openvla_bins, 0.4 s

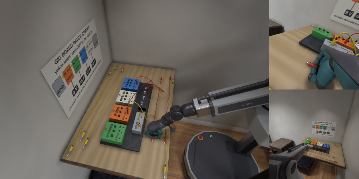R 111 301 953, -4 89 46, -98 -11 13, 0, tips 19 36 102, 19 59 102, 6 33 79, -8 29 72, -16 31 63. Base. Camera 902, -1 -69 -72

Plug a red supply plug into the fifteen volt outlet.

128 128 128 128 128 128 0 129 136 124 130 120 124 128 128 126 128 128 125 127 128 127 128 128 128
